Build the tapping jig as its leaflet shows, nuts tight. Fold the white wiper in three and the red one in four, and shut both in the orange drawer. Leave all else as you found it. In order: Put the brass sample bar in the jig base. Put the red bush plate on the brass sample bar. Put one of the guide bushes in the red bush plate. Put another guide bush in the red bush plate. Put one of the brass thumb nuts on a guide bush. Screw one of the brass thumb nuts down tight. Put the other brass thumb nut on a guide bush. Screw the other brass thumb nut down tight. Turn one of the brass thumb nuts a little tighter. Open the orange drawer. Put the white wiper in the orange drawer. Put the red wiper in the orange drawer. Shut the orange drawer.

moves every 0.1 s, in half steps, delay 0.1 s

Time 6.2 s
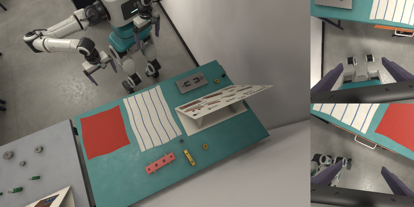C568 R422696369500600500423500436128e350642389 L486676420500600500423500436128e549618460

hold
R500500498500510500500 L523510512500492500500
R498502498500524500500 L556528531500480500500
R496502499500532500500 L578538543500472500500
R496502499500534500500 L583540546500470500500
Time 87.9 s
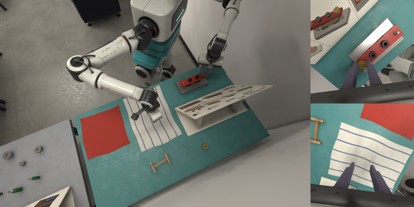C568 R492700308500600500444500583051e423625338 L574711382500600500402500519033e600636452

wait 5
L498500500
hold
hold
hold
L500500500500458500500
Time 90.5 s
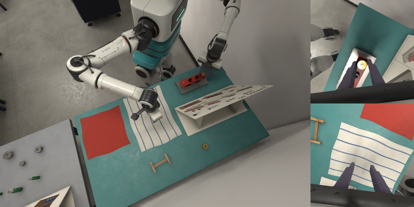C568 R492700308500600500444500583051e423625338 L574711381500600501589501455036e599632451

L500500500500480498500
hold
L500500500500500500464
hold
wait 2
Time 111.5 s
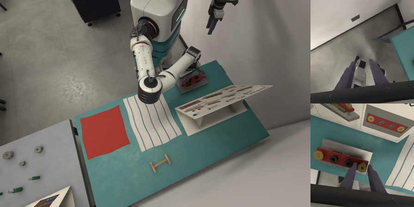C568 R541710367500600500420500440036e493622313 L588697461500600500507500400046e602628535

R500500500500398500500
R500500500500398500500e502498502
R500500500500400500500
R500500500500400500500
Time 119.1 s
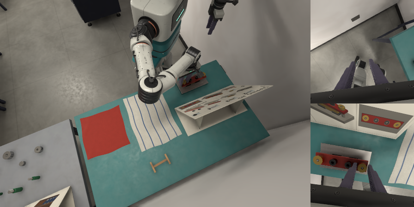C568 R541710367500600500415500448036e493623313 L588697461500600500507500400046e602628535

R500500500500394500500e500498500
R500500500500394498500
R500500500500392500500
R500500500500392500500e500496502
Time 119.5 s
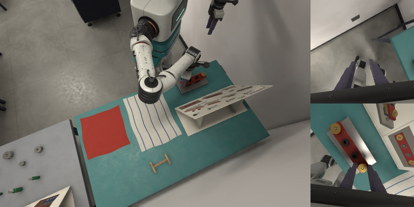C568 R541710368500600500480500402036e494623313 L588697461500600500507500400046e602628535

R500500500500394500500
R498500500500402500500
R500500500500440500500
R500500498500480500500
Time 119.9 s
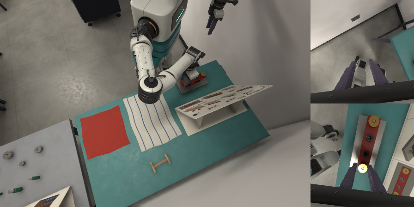C568 R541710368500600500552500415036e493623313 L588697461500600500507500400046e602628535

hold
R500500500500500500464
hold
hold
hold
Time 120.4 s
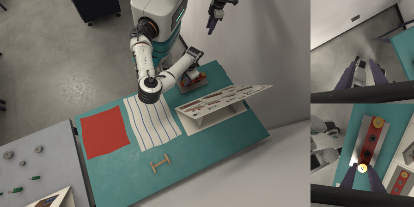C568 R541710367500600500555500417035e493623313 L588697461500600500507500400046e602628535

hold
hold
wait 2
R500500502500546500500e502492502
R500500502500592500500
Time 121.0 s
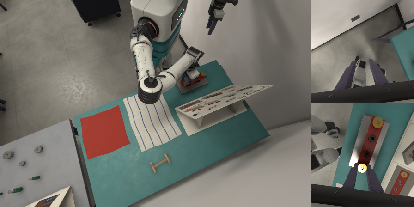C568 R541710367500600500551500414027e493623313 L588697461500600500507500400046e602628535

R500500502500606500500
R500500502500606500500
R500500500500608500500e500498500
R500500500500608500500
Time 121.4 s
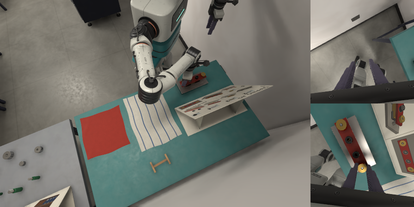C568 R541710367500600500474500403027e493623313 L588697461500600500507500400046e602628535

R500500500500606500500
R500500500500606500500e502496502
R500500500500608500500
R500500500500608500500
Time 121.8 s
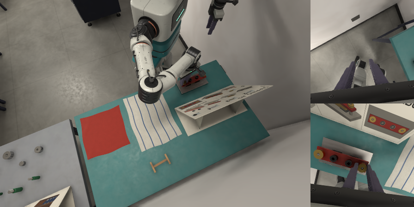C568 R541710367500600500411500453027e493622313 L588697461500600500507500400046e602628535

R498500500500606500500e503498504
R498500500500606500500
R498500500500606502500
R498500500500606500500e502498502
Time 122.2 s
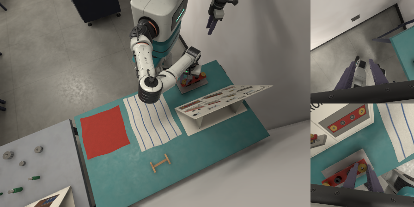C568 R541710367500600500406500533027e493622313 L588697461499600500507500400046e602628535

R498500500500608500500
R498500500500608502500
R498500500500606500500e503496504
R498500500500606500500
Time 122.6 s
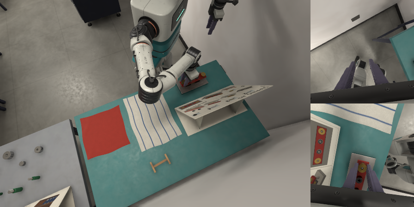C568 R542710367500600500460500592027e494623313 L588697461500600500507500400046e602628535

R498500500500606502500
R498500500500606500500
R498500500500608500500e500498500
R498500502500608500500
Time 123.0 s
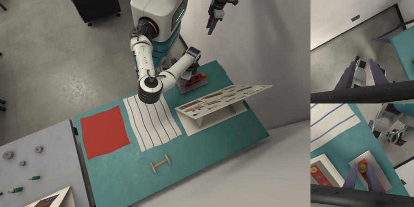C568 R542710367500600500540500592027e493623313 L588697461500600500507500400046e602628535

R498500502500606500500
R498500502500606500500e502494502
R498500502500606500500
R498500502500606500500
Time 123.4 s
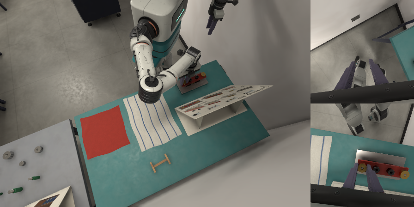C568 R541710367500600500594500534027e494622313 L588697461499600500507500400046e602628535

R498500502500608500500
R498500502500600500510e500496500
R498500502500560500509
R498500502500520500500
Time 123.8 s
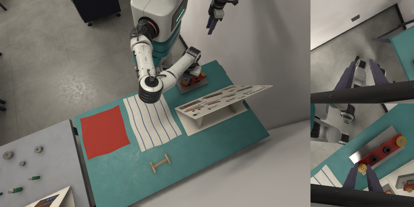C568 R541710367500600500592500460027e494622313 L588697461500600500507500400046e602628535

hold
hold
R502500500
hold
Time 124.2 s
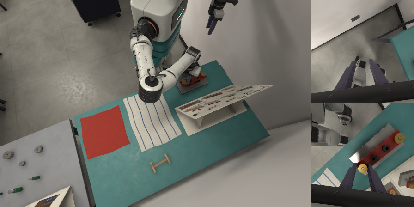C568 R541710368500600500590500457036e494622313 L588697461500600500507500400046e602628535

hold
hold
R500500500500454500500
R500500500500410500500
R500500500502396500500e498498500
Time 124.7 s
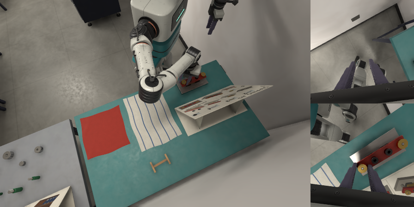C568 R541710368500600500598500480036e494622313 L588697461500600500507500400046e602628535

R500500500500394500500
R500500500500392500500
R500500500500392500500
R500500500500394500500e498500498
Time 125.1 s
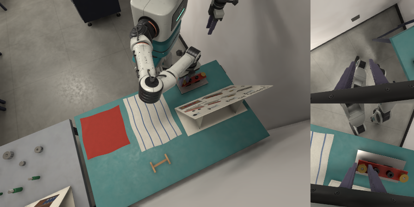C568 R541710368500600500581500558036e494622313 L588697461500600500507500400046e602628535

R500500500500394500500
R500500500500394500500e500494502
R500500500500394500500
R500498500500392500500
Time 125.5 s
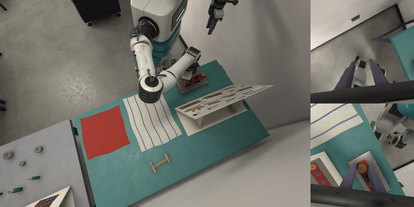C568 R541710367500600500513500599036e494622313 L588697461500600500507500400046e602628535

R500500500500392500500
R500500500500394500500e500498500
R500500500500394502500
R500500500500394502500
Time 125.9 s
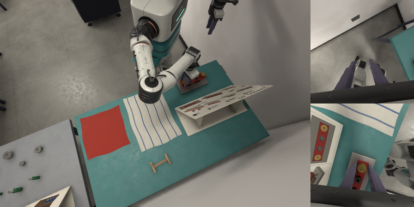C568 R541710367500600500436500577036e494622313 L588697461500600500507500400046e602628535

R500500500502394500500e498498502
R500500500502394500500
R500500500500394500500
R500500500500392500500
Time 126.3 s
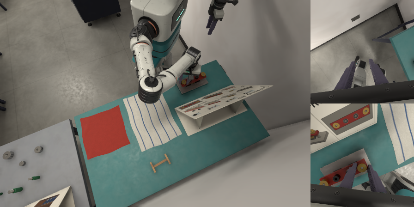C568 R541710368500600500400500506036e494622313 L588697461500600500507500400046e602628535

R500500500500392500500e500496500
R500500500500394500500
R500500500500394500500
R500500500500394500500e500498500
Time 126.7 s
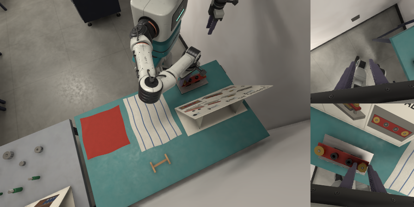C568 R541710368500600500428500431036e494622313 L588697461500600500507500400046e602628535

R500500500500394500500
R500500500500394500500
R500500498500394500500e500496502
R500500498500392500500
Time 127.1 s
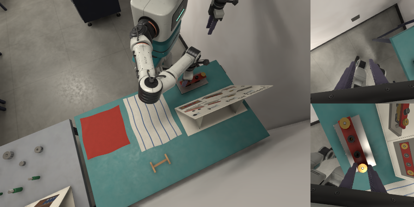C568 R541710368500600500501500400036e493623313 L588697461500600500507500400046e602628535

R500500500500400500500
R500500500500440500500
R500500500500480500500
hold
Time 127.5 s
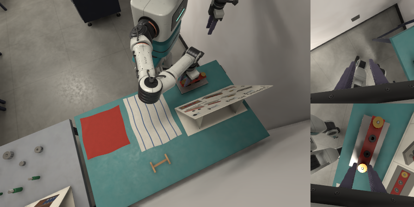C568 R541710367500600500556500417036e493623313 L588697461500600500507500400046e602628535

R500500500500500500464
hold
hold
hold
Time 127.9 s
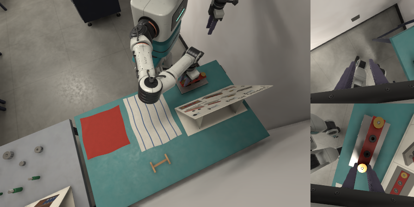C568 R541710367500600500556500417029e493623313 L588697461500600500507500400046e602628535

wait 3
R500500502500546500500
R500500502500592500500e502496502
R500500502500606500500
R500500500500606500500
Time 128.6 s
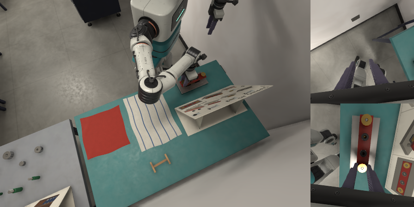C568 R541710367500600500525500403029e493623313 L588697461500600500507500400046e602628535

R500500500500606500500e503496504
R500500500500608500500
R500500500500608500500
R500500500500606500500
